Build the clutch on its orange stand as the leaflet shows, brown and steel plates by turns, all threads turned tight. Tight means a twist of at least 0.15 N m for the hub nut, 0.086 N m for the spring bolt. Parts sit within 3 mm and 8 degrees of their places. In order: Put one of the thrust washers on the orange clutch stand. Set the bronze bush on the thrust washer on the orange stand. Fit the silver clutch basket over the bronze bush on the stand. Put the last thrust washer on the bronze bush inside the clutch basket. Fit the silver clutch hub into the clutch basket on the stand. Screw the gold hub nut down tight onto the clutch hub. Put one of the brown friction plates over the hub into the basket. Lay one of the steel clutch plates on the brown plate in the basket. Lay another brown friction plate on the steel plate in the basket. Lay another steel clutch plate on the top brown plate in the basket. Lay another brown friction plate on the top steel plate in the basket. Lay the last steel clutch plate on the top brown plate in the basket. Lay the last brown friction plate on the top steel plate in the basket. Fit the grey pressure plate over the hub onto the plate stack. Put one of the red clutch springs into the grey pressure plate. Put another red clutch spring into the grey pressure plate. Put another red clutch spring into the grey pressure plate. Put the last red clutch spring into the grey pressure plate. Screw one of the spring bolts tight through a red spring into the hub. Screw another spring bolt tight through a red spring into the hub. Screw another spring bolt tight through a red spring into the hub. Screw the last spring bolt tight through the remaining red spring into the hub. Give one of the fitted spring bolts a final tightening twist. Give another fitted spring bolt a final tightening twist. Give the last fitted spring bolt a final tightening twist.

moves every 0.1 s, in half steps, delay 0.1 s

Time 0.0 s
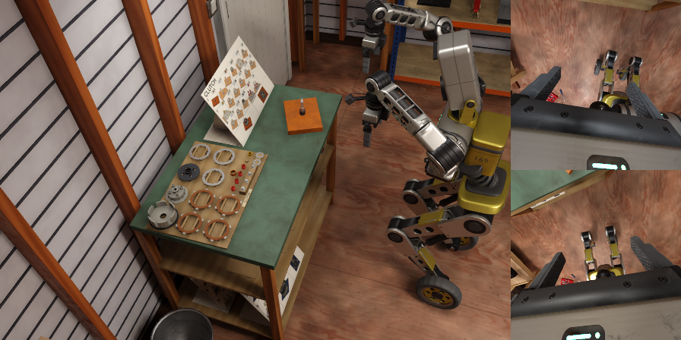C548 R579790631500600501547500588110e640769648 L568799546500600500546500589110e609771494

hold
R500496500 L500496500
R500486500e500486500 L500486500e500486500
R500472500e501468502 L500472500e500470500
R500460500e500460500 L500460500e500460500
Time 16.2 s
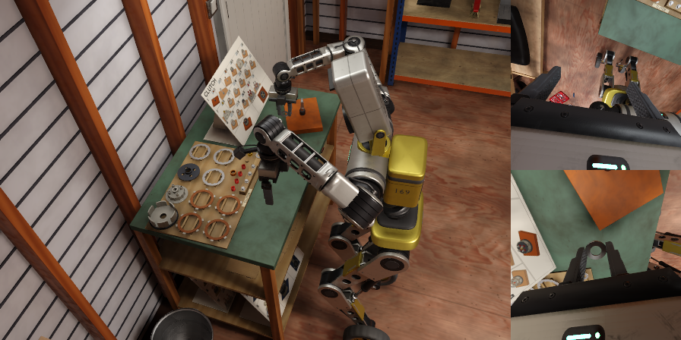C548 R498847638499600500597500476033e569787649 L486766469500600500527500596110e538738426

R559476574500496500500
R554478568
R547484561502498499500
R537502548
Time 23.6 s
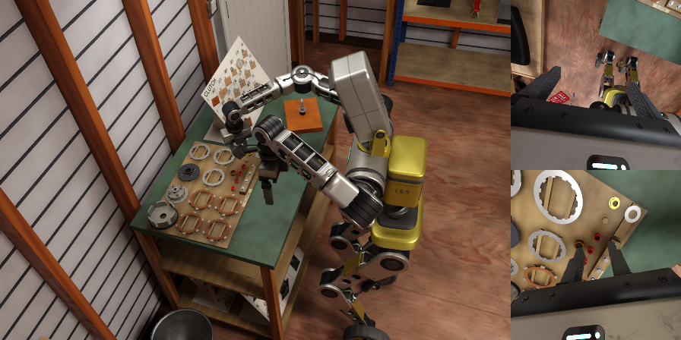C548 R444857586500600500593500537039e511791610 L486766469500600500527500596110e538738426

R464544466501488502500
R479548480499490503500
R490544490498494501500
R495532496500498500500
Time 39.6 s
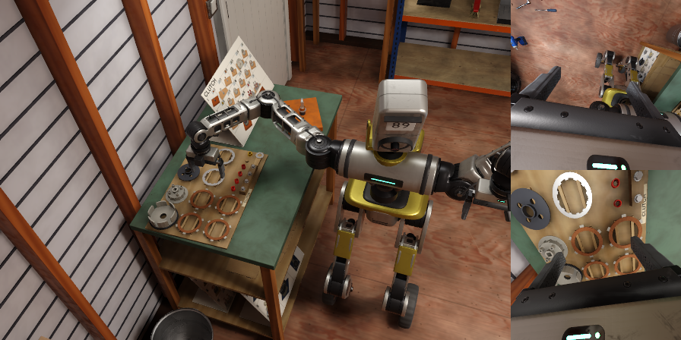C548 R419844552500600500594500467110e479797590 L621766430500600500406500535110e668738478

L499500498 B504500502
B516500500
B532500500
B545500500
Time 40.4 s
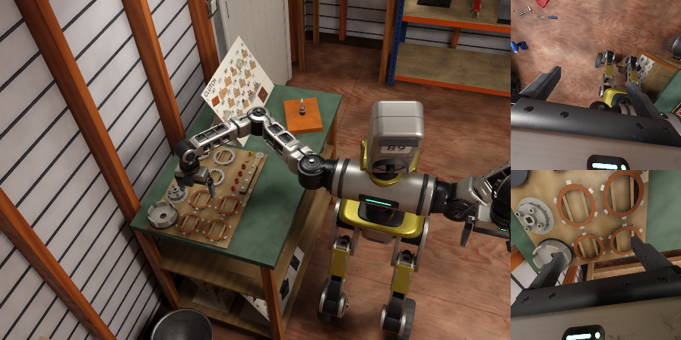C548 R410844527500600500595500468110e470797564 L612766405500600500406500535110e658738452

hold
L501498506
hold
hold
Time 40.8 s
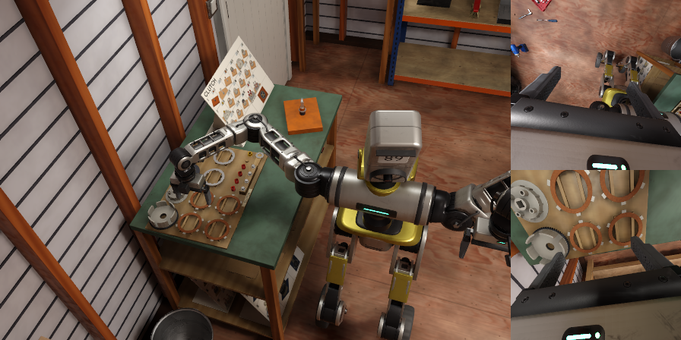C548 R409844524500600500595500468110e469797563 L611766403500600500406500535110e658738450

hold
hold
hold
hold
R474510503
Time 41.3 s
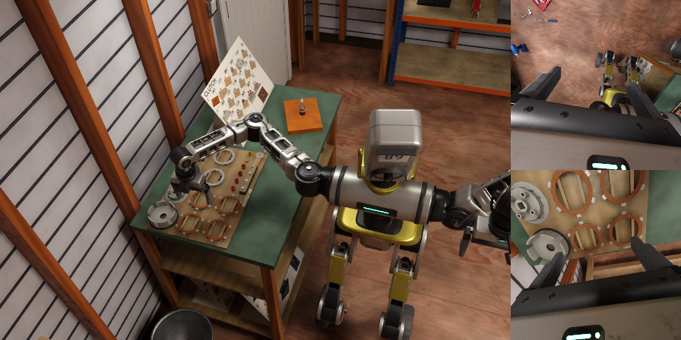C548 R409844524500600500595500468110e469797563 L611766402500600500406500535110e658738450

R448520510
R428528512
R417530513
R413532514
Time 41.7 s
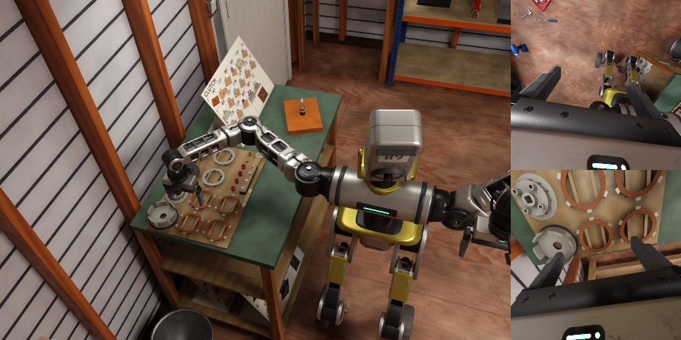C548 R397849526501600500595499468110e460797555 L611766402500600500406500535110e658738450

R415530513
R422528513
R433526511
R447528508
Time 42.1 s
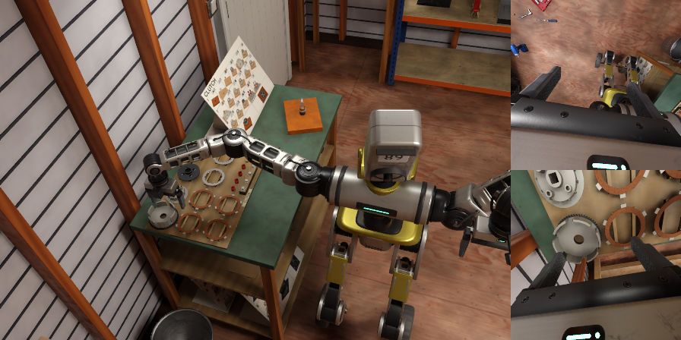C548 R379855528501600500595499468110e448798540 L611766402500600500406500535110e658738450

R461530504
R479528503
R490524503
R497514502
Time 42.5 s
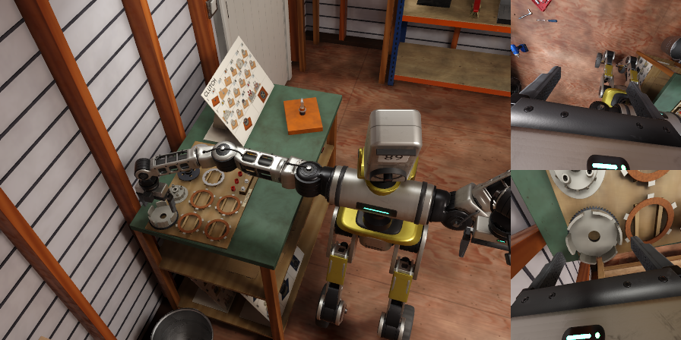C548 R372862529501600500595499468110e443800531 L611766402500600500406500535110e658738450

R499504498501498502500
hold
hold
R499522503500502500500
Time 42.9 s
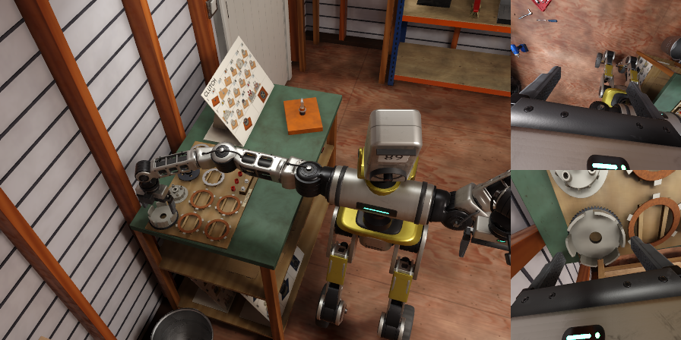C548 R372863529500600500595500469110e444800531 L611766402500600500406500535110e658738450

R499540503
R498540501
R498528501
R500514500
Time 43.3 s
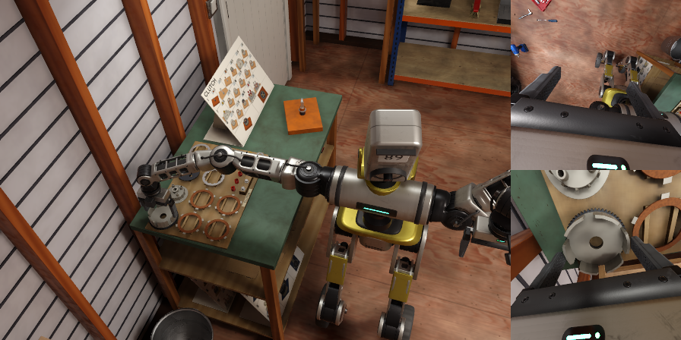C548 R372870529500600500595500468110e442801528 L611766402500600500406500535110e658738450

hold
hold
hold
R500500500498500501460
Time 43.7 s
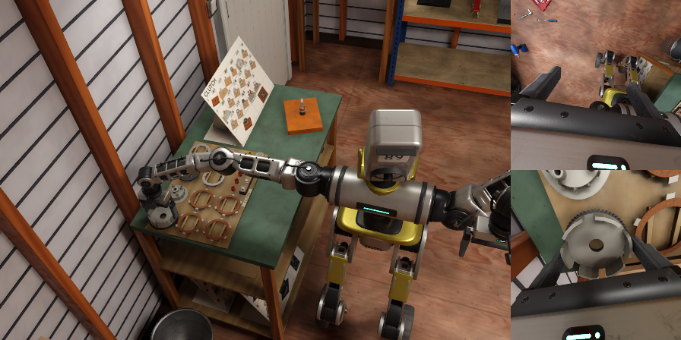C548 R372871529500600500595500468110e442801528 L611766402500600500406500535110e658738450

R500500500498500501460
R498500501500500500460
R498500501500500500490
R500496500500500500490
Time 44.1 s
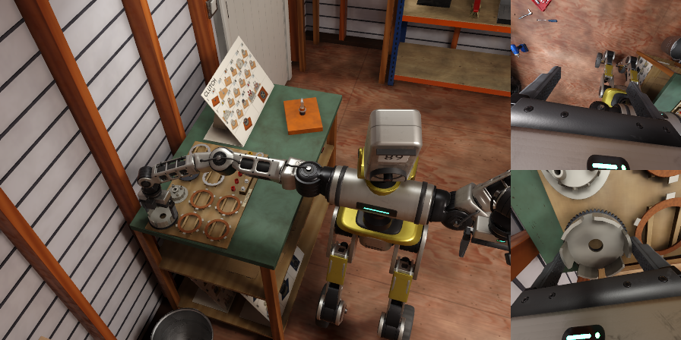C548 R372871529500600500595500468105e442801528 L611766402500600500406500535110e658738450

R502480499500500500490
R506458499
R522436499500494500500
R537422499499488498500
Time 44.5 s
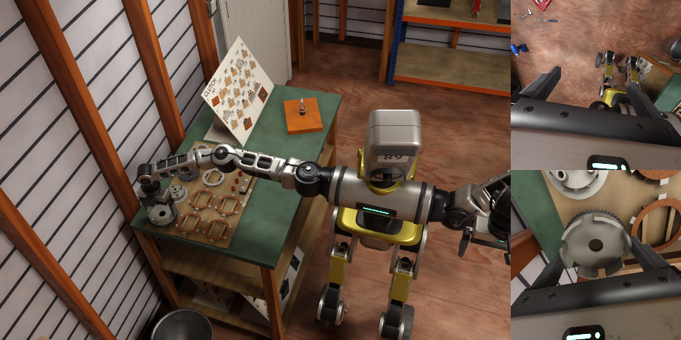C548 R374864529500600500595500470105e445799535 L611766402500600500406500535110e658738450

R557424499498486501500e550494582
R578434499498484501500
R590444499499484498500
R591450498499484498500
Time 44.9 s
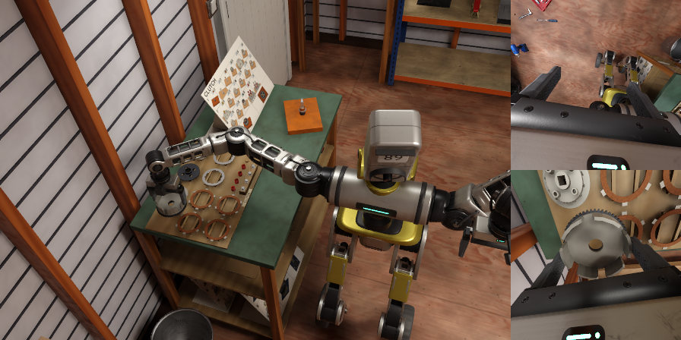C548 R389849530499600500598501481105e458797553 L611766403500600500406500535110e658738450

R592454495499484498500
R589456494499486498500
R581460497499486498500
R572464497499488498500e548502530
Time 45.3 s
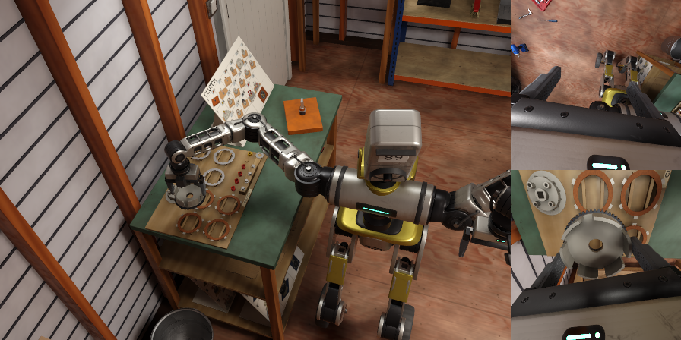C548 R408840530499600500600501492105e471796564 L611766402500600500406500535110e658738450

R560470495499490498500
R548476495499492498500
R537480497
R527484498499498498500
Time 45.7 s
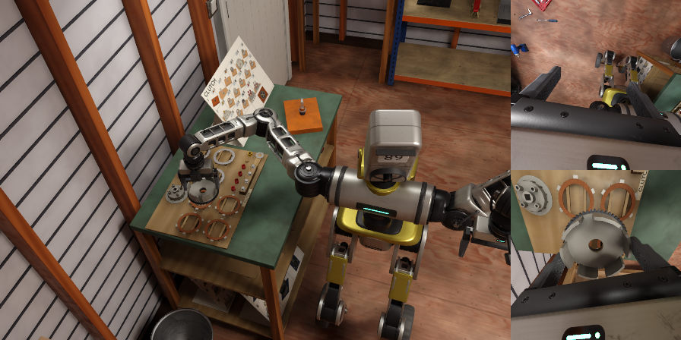C548 R419835529499600500600501497105e478796568 L611766402500600500406500535110e658738450

R513492499
hold
R502496499
hold
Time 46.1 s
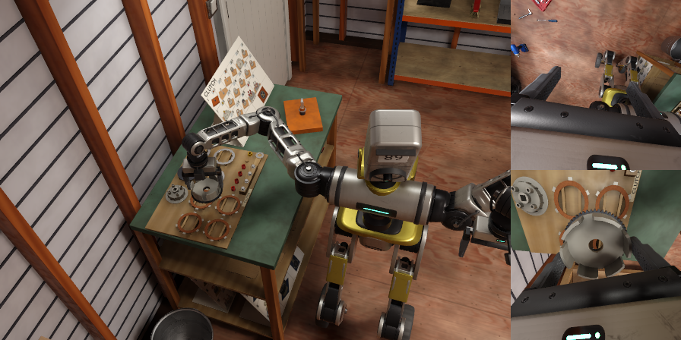C548 R421834529500600500600500498105e479796568 L611766402500600500406500535110e658738450

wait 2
B497500504
B489500517
B478499535
R502496499 L505498504 B468499550
